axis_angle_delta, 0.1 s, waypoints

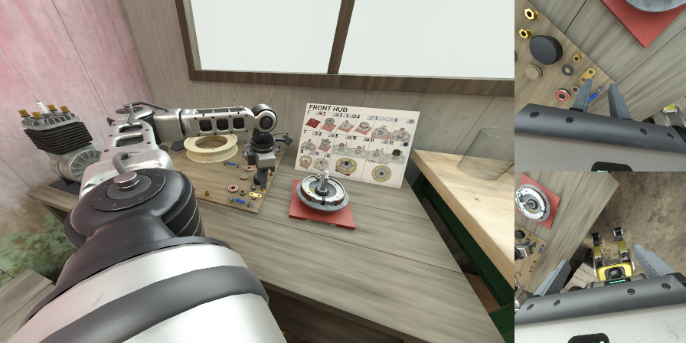R 340 25 488, 0 0 -100, 0 -100 0, 110. L 324 454 101, 0 0 -100, -32 -95 0, 29. Base. Head 60 35. Camera 85 76 449, 42 71 -57, 86 -51 0

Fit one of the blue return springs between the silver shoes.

right position: 0.0 0.1 0.0
left position: -1.2 0.5 -0.5; rotation: 0.05 0.07 -1.00 5.8
head: -0.1 0.0
